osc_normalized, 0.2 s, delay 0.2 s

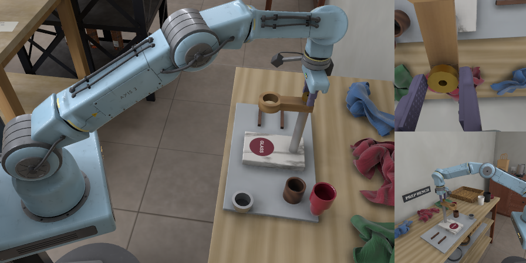R 744 16 260, 0 0 -100, 30 95 0, 38. Base. Camera 243 -598 890, 21 65 -73, 95 -31 -1

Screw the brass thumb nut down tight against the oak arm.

[-0.044, -0.014, 0.000, -0.004, 0.002, 0.655, -0.06, 0.000, 0.000, 0.000]
